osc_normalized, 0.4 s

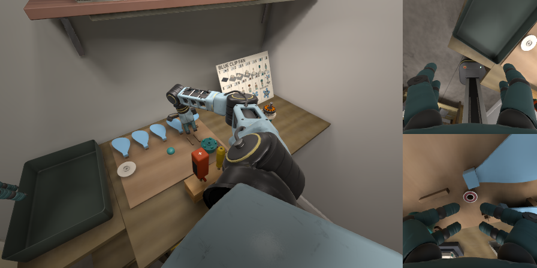R 417 -584 832, -21 -16 -96, 65 -76 -1, 28, tips 19 -22 109, 19 22 109, -19 23 109, -19 -22 109. L 510 46 1079, 0 0 -100, 0 -100 0, 112, tips 19 66 131, 19 -66 131, -19 -66 131, -19 66 131. Base. Head -62 45. Camera 93 -74 1401, 33 -62 -71, -88 -47 0

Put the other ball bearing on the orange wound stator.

[-0.001, -0.002, -0.053, -0.005, -0.002, 0.000, 0.48, 0.000, 0.000, 0.000, 0.000, 0.000, 0.000, 0.000, 0.000, 0.000, 0.000, 0.000, 0.000, -0.002, -0.001, 0.001, 0.000, 0.000, 0.000, -1.00, 0.000, 0.000, 0.000, 0.000, 0.000, 0.000, 0.000, 0.000, 0.000, 0.000, 0.000, 0.000, 0.000, 0.000, 0.000, 0.000, 0.000]
